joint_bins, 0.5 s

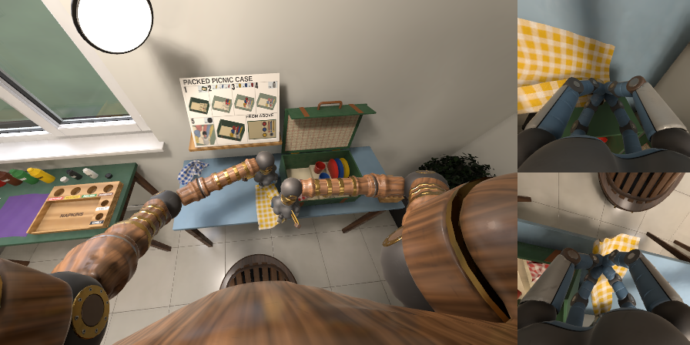R joints 62 62 -130 128 43 -81 22, 388 -171 141, 0 1 -100, 53 85 1, 3, tips 0 -13 174, 9 -2 172, -3 10 172, -12 0 173. L joints 18 42 -87 93 31 -86 -50, 595 -114 141, 22 -7 -97, 52 85 5, 2, tips 0 12 174, 8 1 172, 1 -10 172, -13 1 174. Torso joints 555. Base. Camera 106 -12 1006, 53 -7 -84, -13 -99 0

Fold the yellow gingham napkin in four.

129 129 127 128 128 129 126 0 128 128 128 128 128 128 128 128 128 128 128 128 129 127 128 129 127 128 131 0 128 128 128 128 128 128 128 128 128 128 128 128 128 128 128 128
